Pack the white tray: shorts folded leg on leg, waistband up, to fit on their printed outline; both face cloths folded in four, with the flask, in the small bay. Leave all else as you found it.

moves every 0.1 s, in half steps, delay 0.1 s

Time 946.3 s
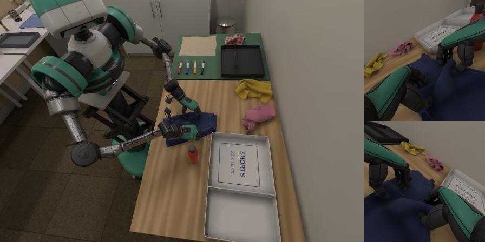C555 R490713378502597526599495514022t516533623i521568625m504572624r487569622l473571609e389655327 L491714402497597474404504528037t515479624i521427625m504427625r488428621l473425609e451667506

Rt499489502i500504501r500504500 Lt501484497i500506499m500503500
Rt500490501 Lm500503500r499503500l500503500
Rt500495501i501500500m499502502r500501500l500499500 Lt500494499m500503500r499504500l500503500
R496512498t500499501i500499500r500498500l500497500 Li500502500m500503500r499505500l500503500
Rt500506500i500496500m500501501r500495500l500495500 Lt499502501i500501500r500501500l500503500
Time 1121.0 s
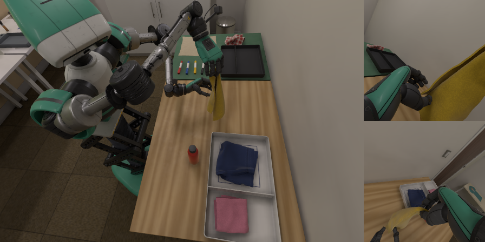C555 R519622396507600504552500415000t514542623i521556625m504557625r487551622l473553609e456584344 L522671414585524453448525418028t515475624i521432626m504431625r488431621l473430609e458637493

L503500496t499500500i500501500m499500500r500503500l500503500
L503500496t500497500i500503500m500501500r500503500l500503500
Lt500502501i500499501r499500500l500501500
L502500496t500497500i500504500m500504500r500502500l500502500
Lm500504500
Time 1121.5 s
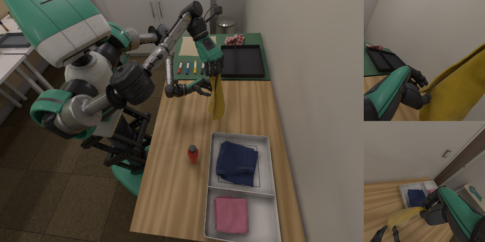C555 R519622396507600504552500415000t514542623i521556625m504557625r487551622l473553609e456584344 L523671413585524453448525418023t515471624i521434625m504433625r487436621l472434609e458637492

L504498498t500496500i500505500m500504500r500503500l500503500
L502498498t500497500m500505500
L502498498t501500500i500501500m499500500r500504500l500504500
L500500498t501494499i500504499m500502500r500505500l500504500
Lt501487496i500507498m500503499l500504500
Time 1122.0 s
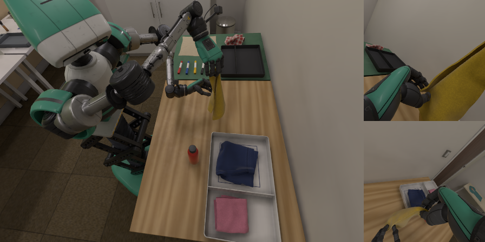C555 R519622396507600504552500415000t514542623i521556625m504557625r487551622l473553609e456584344 L523671412585524453448525418014t516467624i521439625m504437625r488441622l472439610e459637491

Lt501484494i499509497m501505498
Lt501488496r500502500l500502500
Lt500494499i500504499m500502500
Lt500496499
Lt500498499i500504499r500501500l500501500
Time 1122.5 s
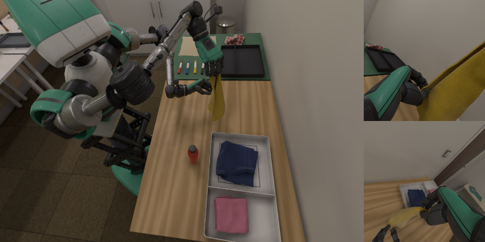C555 R519622396507600504552500415000t514542623i521556625m504557625r487551622l473553609e456584344 L523671412585524453448525418000t516458622i521443625m504442624r487444622l472442609e459637491

Lt500499500i500504499r500502500l500502500
Lt500502501i500502500m500499501
Lt500503501i500501500
Lt500503501
Lr500501500l500501500
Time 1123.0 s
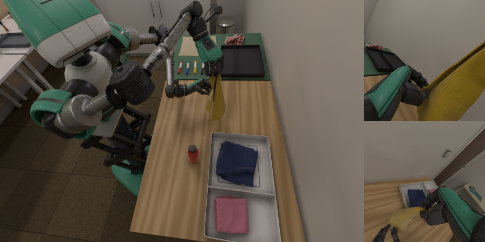C555 R519622396507600504552500415000t514542623i521556625m504557625r487551622l473553609e456584344 L523671412585524453448525418003t516461623i521444625m504441625r487446622l472444609e459637491

Lt500502501
hold
hold
Lt500501500
Li500499500
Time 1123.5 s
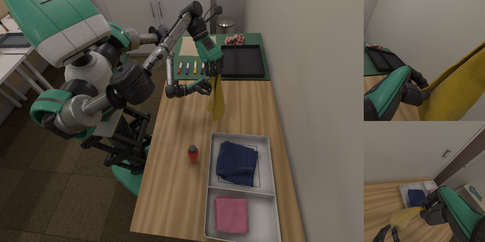C555 R519622396507600504552500415000t514542623i521556625m504557625r487551622l473553609e456584344 L523671412585524453448525418005t515463624i521444625m504441625r487447622l472445609e459637491

hold
hold
hold
hold
Lt500503501i500497501m500498500r500493500l500493500
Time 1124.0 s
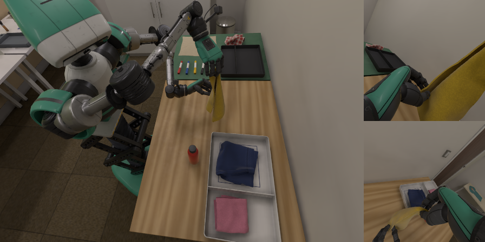C555 R519622396507600504552500415000t514542623i521556625m504557625r487551622l473553609e456584344 L523671412585524453448525418006t515464624i521443625m504441625r487447622l472445609e459637491

hold
Lm500499500r500493500
Li500499500r500497500l501497500
hold
hold
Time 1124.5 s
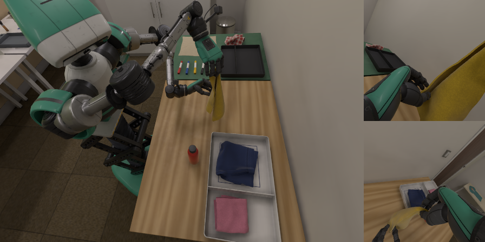C555 R519622396507600504552500415000t514542623i521556625m504557625r487551622l473553609e456584344 L523671412585524453448525418011t515467625i521440626m504440625r487439621l472438609e459637491

hold
hold
hold
hold
hold
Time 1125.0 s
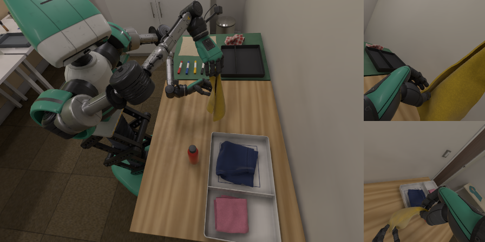C555 R519622396507600504552500415000t514542623i521556625m504557625r487551622l473553609e456584344 L523671412585524453448525418012t515467625i521440625m504440625r487439621l473437609e459637491

hold
Lt500499500i500501500l500501500
Lm500501500r500501500
Lt500498500m500500501
Lt500497499i500501500m499500500r500505500l500504500
Lt500493498i500504499m500501499r500506500l500506500
Lt500497500i500503500m500504500r500502500l500503500
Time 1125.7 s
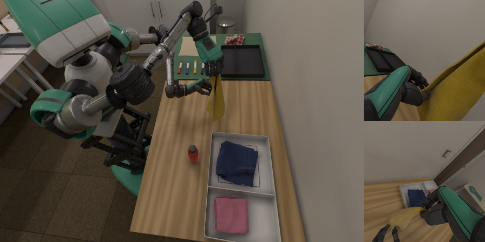C555 R519622396507600504552500415000t514542623i521556625m504557625r487551622l473553609e456584344 L523671412585524453448525418007t515463624i521442625m504440625r487443622l473441610e459637491

Lt500497499i500502499m500502499r500503500l500503500
Lt501491497i500504498m500503499
Lt502484494i499509497m500504498r500504500l500503500
Lt501484494
hold
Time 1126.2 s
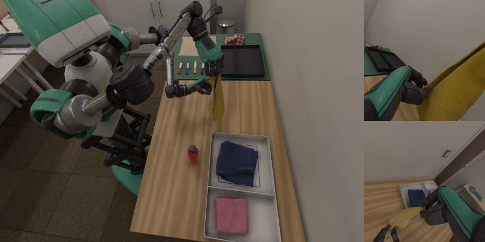C555 R519622396507600504552500415000t514542623i521556625m504557625r487551622l473553609e456584344 L523671412585524453448525418000t515459623i521444625m504444624r487448622l473445610e459637491

Lm501503499
Ll500501500
hold
Li500509496
hold
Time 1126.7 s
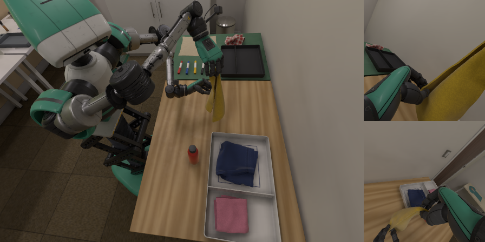C555 R519622396507600504552500415000t514542623i521556625m504557625r487551622l473553609e456584344 L523671412585524453448525418000t515459623i521444625m504444624r487448622l473447610e459637491

hold
hold
Li499510497
hold
hold
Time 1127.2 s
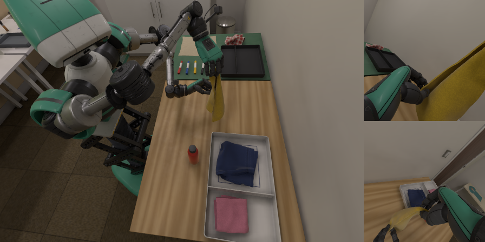C555 R519622396507600504552500415000t514542623i521556625m504557625r487551622l473553609e456584344 L523671412585524453448525418000t516458623i521444625m504444624r487448622l473447610e459637491

hold
hold
hold
Lr500501500
hold
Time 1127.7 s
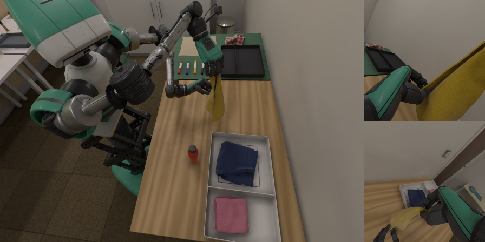C555 R519622396507600504552500415000t514542623i521556625m504557625r487551622l473553609e456584344 L523671412585524453448525418000t516459623i521444625m504444624r487448622l473447610e459637491

hold
hold
R498500500500498500500 L500498502500504500500
R498500500500496500500 L502496504500510502500
R498500500498494500500 L503494506498512502500
R498500500498492500500 L503494508498514502500
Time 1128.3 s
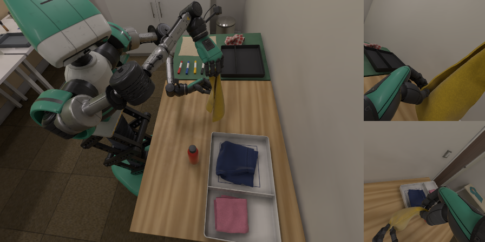C555 R519623396507600504554499416000t514542623i521556625m504557625r487551622l473553609e456584344 L523670413582525448443524421000t516459623i521444625m504445624r487449622l473447610e457636494

R498500500498492498500 L503494508498516502500
R498502500498492498500 L503492508500516502500m500503499
R498502498498492500500 L503492508500518502500
R498502498498490500500 L505494509500518502500t501485494e481472526
R498500500498490500500 L505494509502518502500m500503499
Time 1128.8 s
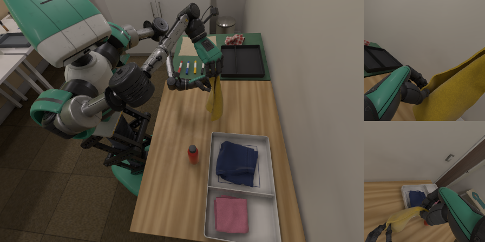C555 R519623396507600503560498420000t514542623i521556625m504557625r487551622l473553609e456584342 L524669414574526438432522430000t516459623i521444625m504445624r487449622l473447610e453632500

R498502500498490498500 L505492509502520502500
R498502500498490498500 L505492509504520502500
R498502498498490500500 L505492509504520502500
R498502498498488500500 L505492509506520501500
R498502498498488498500 L505490511506520501500t501484494
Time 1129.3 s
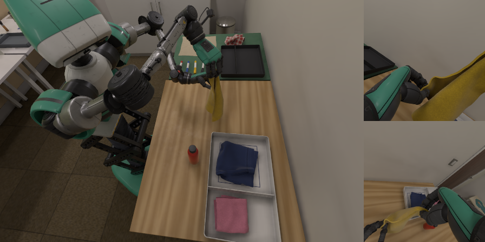C555 R518624396508600501568496427000t514542623i521556625m504557625r487551622l473553609e456584338 L526667417560530426420524445000t516459623i521444625m504445624r487449622l473447610e445625507

R496502500498488498500e497492488 L505490511508522501500
R496502500498488500500 L505490511508522501500m500503499
R496502500498488500500 L505490511508522501500i500510496l500501500
R496502500498490500500 L505490509508522501500
R498502498498490500500 L507490509510522501500
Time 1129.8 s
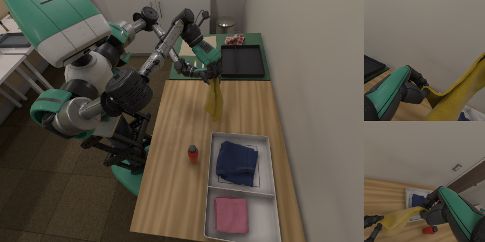C555 R518625396508600500576494435000t515542623i521556625m504557625r487551622l473553609e456583336 L527665419544537418410526464000t516459624i521444625m504445624r487449622l472447610e439621511

R498502498498488498500 L507490511512522503500
R496504500498488498500 L505490511512522503500
R496504500498488500500 L505490511512520503500
R496502500498490500500 L505490509512520503500
R496502498498490500500 L505488509514520502500
